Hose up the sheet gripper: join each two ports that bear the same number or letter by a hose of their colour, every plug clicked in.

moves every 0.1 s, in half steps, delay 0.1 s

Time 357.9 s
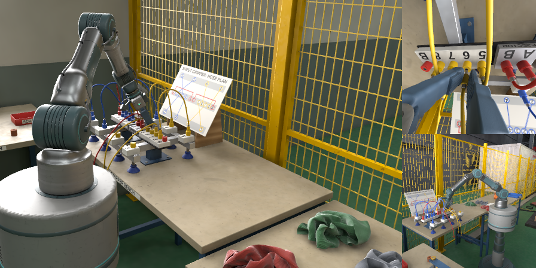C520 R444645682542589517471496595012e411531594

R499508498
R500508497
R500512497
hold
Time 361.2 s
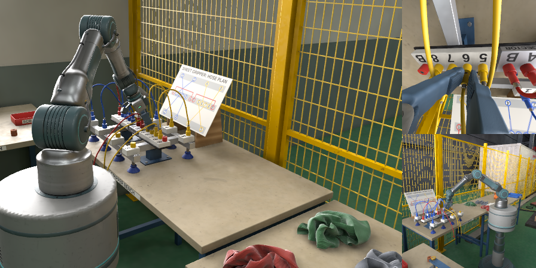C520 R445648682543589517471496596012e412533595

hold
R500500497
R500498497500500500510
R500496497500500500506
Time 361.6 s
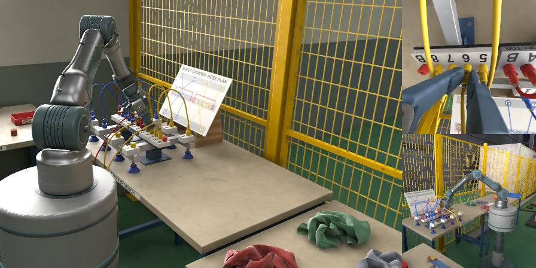C520 R445648682543589517471496596012e412533595

hold
hold
R499492496
R504468499
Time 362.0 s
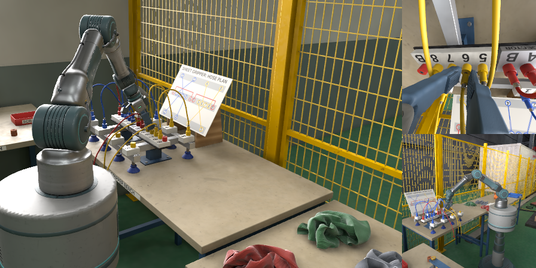C520 R445648682543589516471496595018e412533595

R511444502
R510450497
R506480491
R501498492
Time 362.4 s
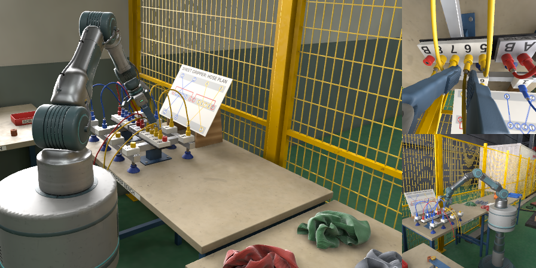C520 R447641683543589517471496596018e412530593

R499498496
hold
R498496497502500499482
hold
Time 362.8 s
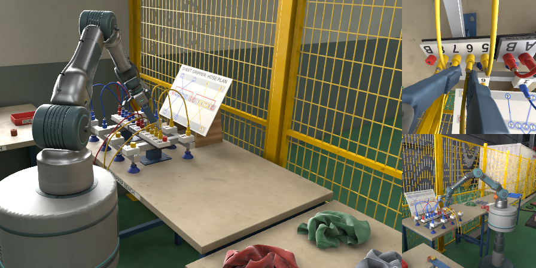C520 R447641682543589517471496596018e413529592

hold
hold
hold
hold
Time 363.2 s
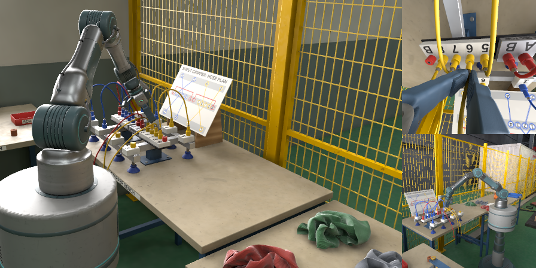C520 R447641682543589517471496595004e412529592

hold
R499504496
R499514496
R499520496
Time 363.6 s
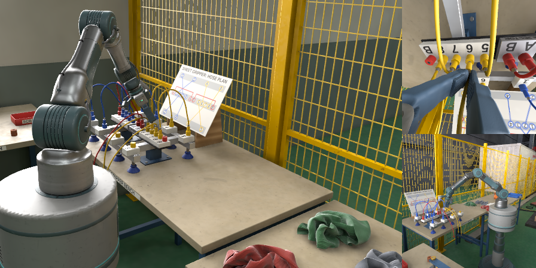C520 R447641682543589517471496595004e412529592

R500526497
R502528496
R504530495
R503524493
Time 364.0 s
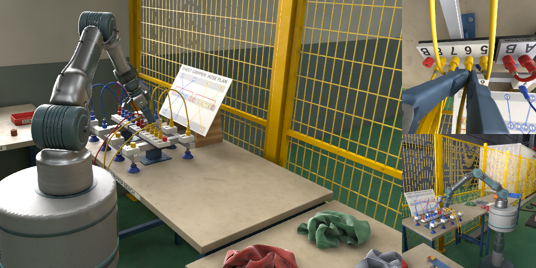C520 R447643682543589518471495595004e412531593

hold
hold
R503510493
R504498492
R504488492
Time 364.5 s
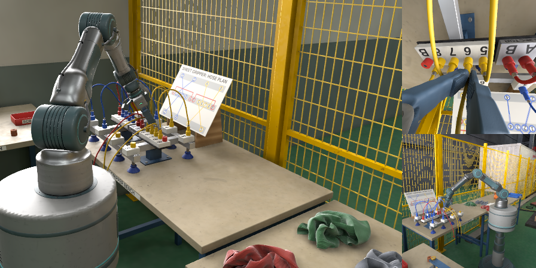C520 R446644683543588518470495595004e412531594

R501488492
R499490496
hold
hold
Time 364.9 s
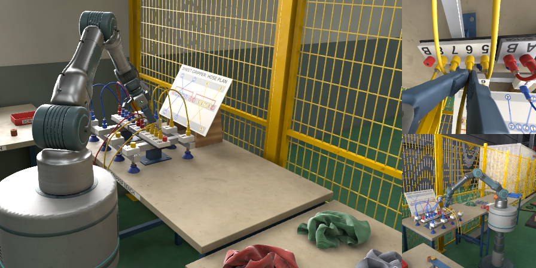C520 R447642682543589517471496595004e413530593

R499494496500500500516
hold
hold
hold
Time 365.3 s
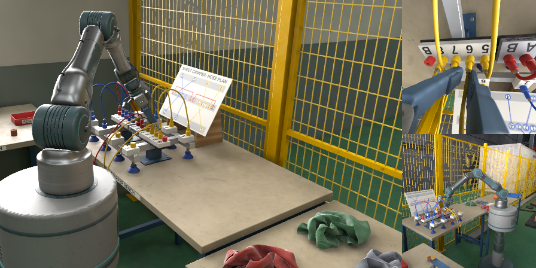C520 R447642682543589517471496595020e413530593

R497498500
R496502505
R484496504500500500504
R464484494
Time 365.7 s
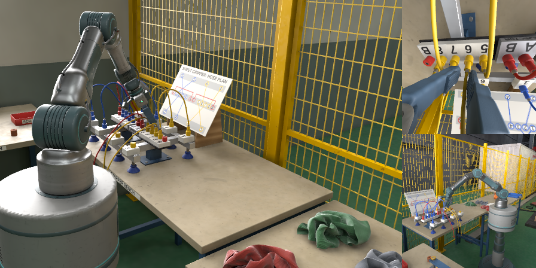C520 R447642683543589517471496596023e412530593

R437470471506506505500
R414464446516518516500
R396466434517518517500
R384472435511506509500
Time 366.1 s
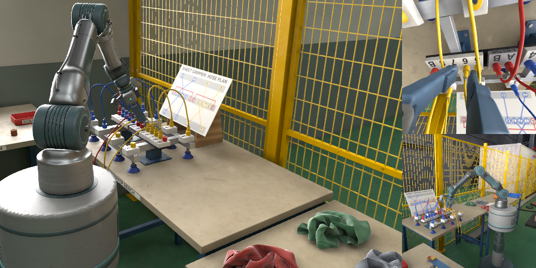C520 R433637676538590520478488597024e408523588

R376482444502492496500
R372486452495484486500
R372486459492484479500
R372488462490486473500
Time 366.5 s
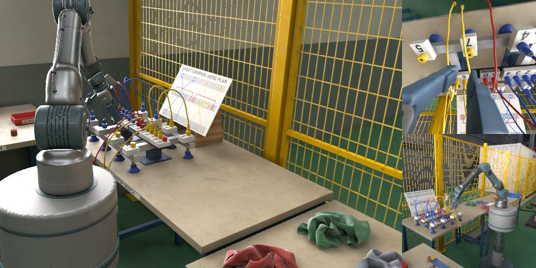C520 R409633665541588523472488595024e396514579

R371488465491488470500
R371490467495492469500
R370488470499494468500
R370490470504496468500
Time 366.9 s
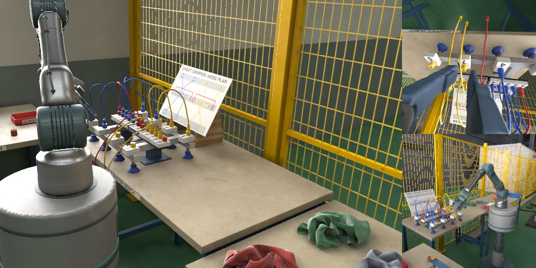C520 R383631658557579523464498593024e378517577

R377488473508498470500
R392490477511500475500
R426492482510500483500
R466496490
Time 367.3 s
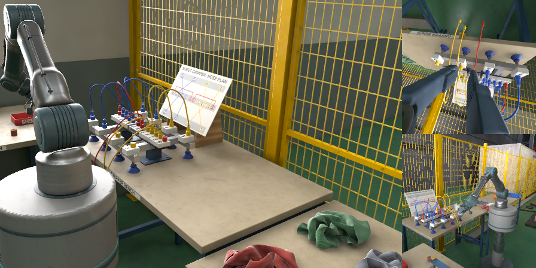C520 R359630653571565528462500593024e359526576

hold
R504498499
R502498499500500500500
hold
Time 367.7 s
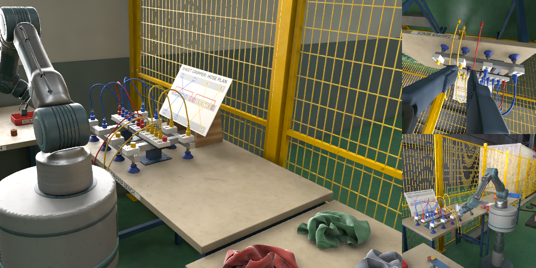C520 R357630653572563529462500593024e355528576

B501500500
R502498499 B509502500
B524505500
B537509500
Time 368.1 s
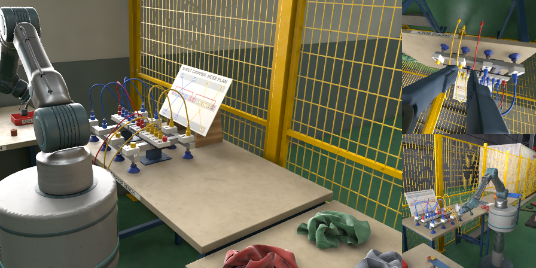C520 R358629653572562530462500593024e356528576

B541510499
B535508499
B520504500
hold
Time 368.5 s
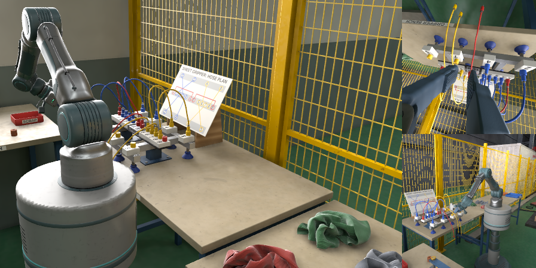C520 R371630664572563529463500593024e368528586

hold
hold
hold
hold
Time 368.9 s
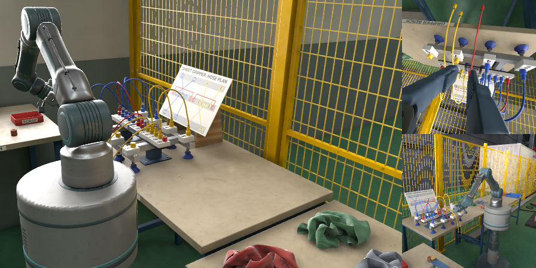C520 R371630664572563529462500593024e369528587

hold
hold
R500498497
R502506499e498512504
R502516499e498524504
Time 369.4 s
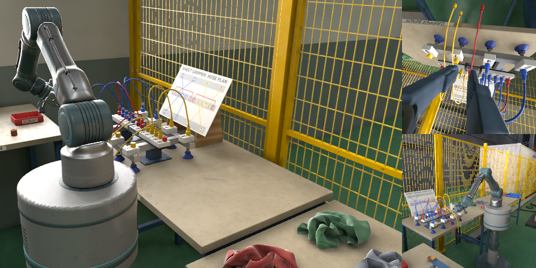C520 R371630664572563529462500593024e369528587

R502530499e500536503
R500538497e500546503
R500548497e498552504
R500552497e496556505
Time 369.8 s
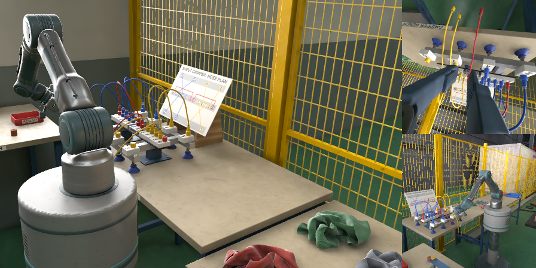C520 R371636664572563529462500593024e369534587

R502552499e496554505
R502546499e498550504
R502538499e500546503
R500538497e500546503
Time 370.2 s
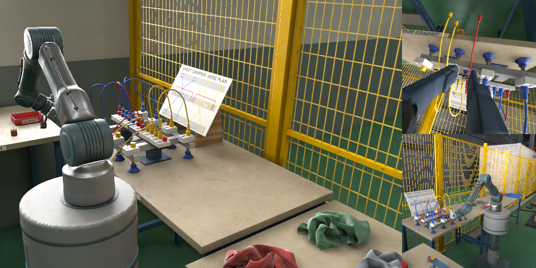C520 R371647664572563529462500593024e369544588

R500538497e500546503
R500542497e498548504
R502540499e500548503
R502542499e500550503
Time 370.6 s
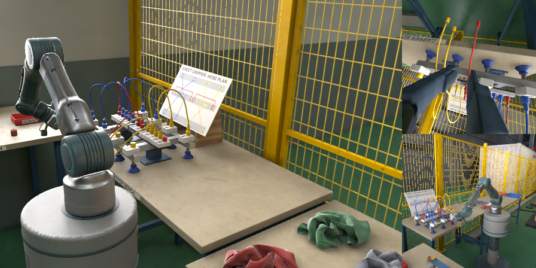C520 R371656664572563529462500593024e369552587

R502542499e500550503
R500544497e498550504
R500542497e498548504
R500540497e500548503
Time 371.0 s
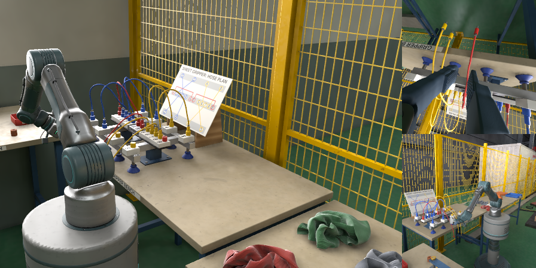C520 R371665664572563529462500593024e369561588

R502542499e500548503
R502542499e500548503
R502542499e500548503
R502540499e500548503
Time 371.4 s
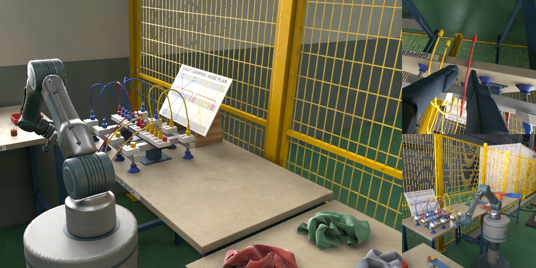C520 R371674664572563529462500593024e369570588

R500538497e498546501
R500530497e502542499
R500518497e502532499
R502506499
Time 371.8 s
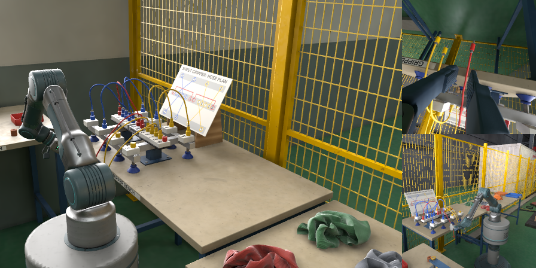C520 R371681664572563529462500593024e369579587

hold
hold
hold
hold
hold
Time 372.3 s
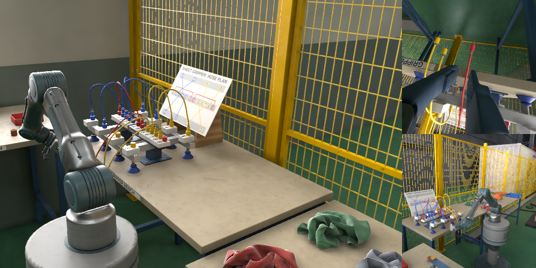C520 R371682664572563529462500593024e369580587

R497516492484490519500
R492538486466480539500
R493556483457470560500
R492570486460468571500
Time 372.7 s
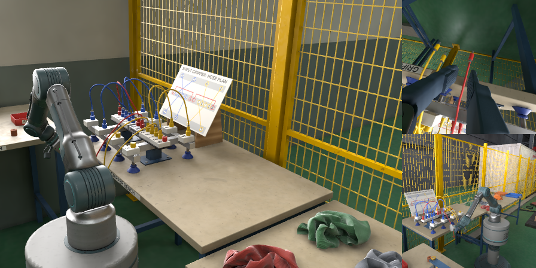C520 R370687662558577525454507589024e373577586

R508576504474476563500
R527576520487486547500
R533564525
R530544521
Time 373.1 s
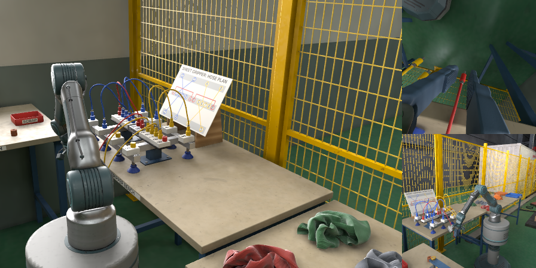C520 R372702664523596516440501580024e386573590

R514520509
R506504501
R500498497
hold
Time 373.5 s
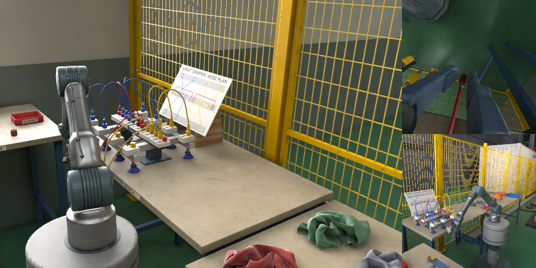C520 R375706666521596516440500580024e388576594

hold
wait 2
R502496499
hold
R500498500
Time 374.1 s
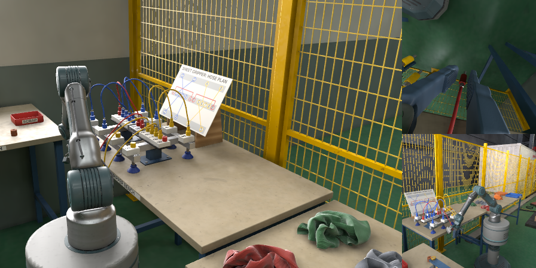C520 R375706666521596516440500580024e388576594

hold
hold
hold
R501496494498500504495
R503498493497500507476
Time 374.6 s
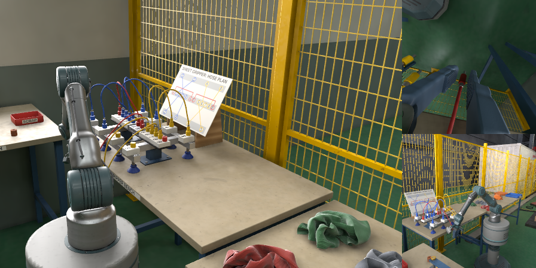C520 R375706666521596516440500580024e388576594

R504498495497500507500
R502498496
hold
hold
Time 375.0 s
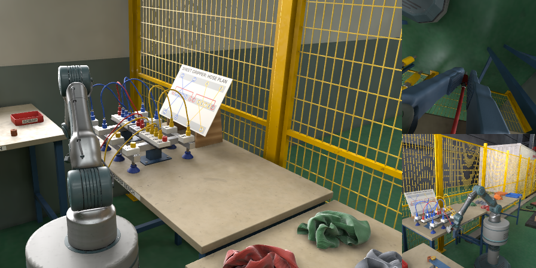C520 R376706666518597514440499580012e390576594

hold
R477486482
R459474468
R466474470
